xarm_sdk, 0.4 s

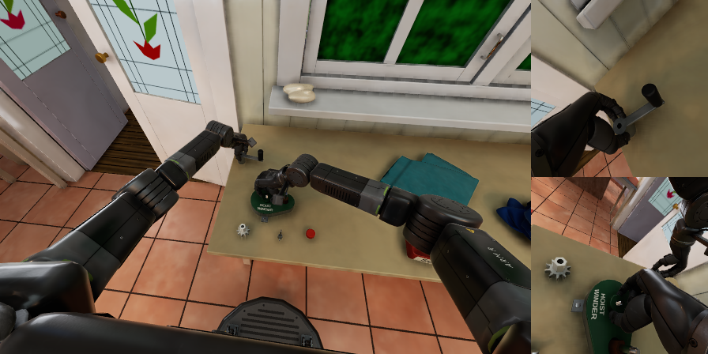R 482 56 45, 0 0 -100, 42 91 0, 16, tips 15 25 124, 16 68 125, 6 43 69, -10 40 61, -21 39 55. L 674 184 40, -1 0 -100, -98 17 1, 23, tips 16 -27 124, 25 -65 125, 5 -66 125, -10 -43 56, -22 -42 51. Base. Head 7 51. Camera 76 10 680, 61 8 -79, 12 -99 0
right.set_servo_cartesian([481.8, 56.0, 45.2, -179.9, 0.3, 155.4])
right.set_gripper_position(139)
right.move_thumb(14.6, 24.9, 124.0)
right.move_index(16.0, 67.8, 125.2)
right.move_middle(6.1, 43.4, 68.7)
right.move_ring(-9.8, 40.0, 60.6)
right.move_little(-20.9, 39.2, 54.8)
left.set_servo_cartesian([674.5, 184.5, 39.7, 179.7, 0.0, -100.0])
left.set_gripper_position(206)
left.move_thumb(15.8, -27.2, 124.3)
left.move_index(24.7, -65.1, 125.0)
left.move_middle(5.1, -65.8, 124.9)
left.move_ring(-10.3, -43.1, 55.6)
left.move_little(-21.9, -41.5, 51.0)
base.move(0.0, 0.0, 0.0)
head.move(6.9, 50.9)

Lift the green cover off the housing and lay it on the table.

right.set_servo_cartesian([482.5, 55.9, 74.3, -179.9, 0.3, 155.4])
right.set_gripper_position(6)
right.move_thumb(19.8, 63.9, 107.1)
right.move_index(22.2, 30.2, 106.7)
right.move_middle(6.1, 43.4, 65.3)
right.move_ring(-9.7, 40.9, 57.1)
right.move_little(-21.0, 40.2, 52.4)
left.set_servo_cartesian([674.5, 184.5, 38.6, 179.7, 0.0, -99.9])
left.set_gripper_position(76)
left.move_thumb(18.7, -56.7, 113.4)
left.move_index(22.5, -53.2, 121.1)
left.move_middle(6.0, -50.2, 118.3)
left.move_ring(-10.4, -43.3, 55.1)
left.move_little(-21.4, -41.3, 51.8)
base.move(0.1, -0.1, 0.0)
head.move(6.8, 51.0)
